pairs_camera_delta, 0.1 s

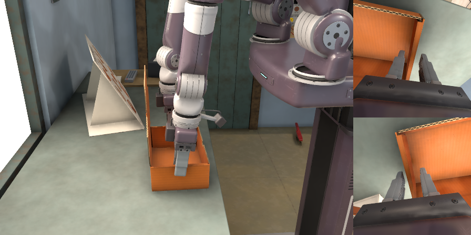R -14 32 1116, 2 91 42, 8 42 -90, 36. L 8 126 918, -11 91 41, 7 42 -91, 34. Base. Camera 574, -1 -91 -42

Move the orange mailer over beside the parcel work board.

R: position x=+0 y=+19 z=+9 grip=-10 | L: position x=+1 y=+20 z=+9 rotation rx=-0.4 ry=-0.6 rz=+0.2 grip=-8 | base forward=+0 left=+0 turn_left=+0.0
